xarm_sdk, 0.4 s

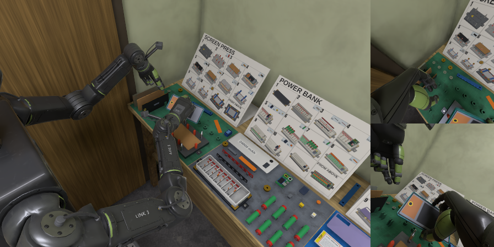R 649 109 133, 59 32 -74, 73 18 66, 47, tips 15 4 124, 15 88 125, 6 45 63, -10 42 56, -22 42 51. L 641 261 163, 22 -51 -83, -44 -81 39, 15, tips 15 -32 125, 23 -62 126, 7 -61 125, -10 -41 64, -22 -39 58. Base. Camera 116 -487 862, 47 52 -72, 75 -66 1
right.set_servo_cartesian([648.6, 108.6, 133.4, 138.0, -7.3, 110.4])
right.set_gripper_position(418)
right.move_thumb(15.0, 4.1, 124.4)
right.move_index(15.3, 87.8, 125.4)
right.move_middle(6.3, 44.8, 62.6)
right.move_ring(-10.5, 42.4, 55.9)
right.move_little(-22.0, 41.9, 50.8)
left.set_servo_cartesian([641.0, 260.6, 163.3, 155.0, -23.8, -17.9])
left.set_gripper_position(130)
left.move_thumb(14.8, -32.0, 124.8)
left.move_index(23.2, -61.7, 125.7)
left.move_middle(6.5, -61.5, 125.2)
left.move_ring(-10.1, -41.1, 64.5)
left.move_little(-21.6, -39.5, 57.6)
base.move(0.0, 0.0, 0.0)

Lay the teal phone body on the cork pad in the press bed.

right.set_servo_cartesian([632.3, 92.1, 118.5, 155.7, -6.1, 99.8])
right.set_gripper_position(285)
right.move_thumb(16.2, 19.0, 124.3)
right.move_index(16.1, 73.6, 125.2)
right.move_middle(6.3, 44.8, 62.5)
right.move_ring(-10.7, 42.6, 55.8)
right.move_little(-21.6, 41.9, 50.6)
left.set_servo_cartesian([614.9, 318.3, 138.2, 172.4, -25.9, -7.3])
left.set_gripper_position(126)
left.move_thumb(14.9, -31.8, 124.9)
left.move_index(23.3, -61.7, 125.7)
left.move_middle(6.6, -61.4, 125.2)
left.move_ring(-10.1, -40.1, 66.1)
left.move_little(-20.9, -39.6, 59.0)
base.move(-0.1, 0.0, 0.0)
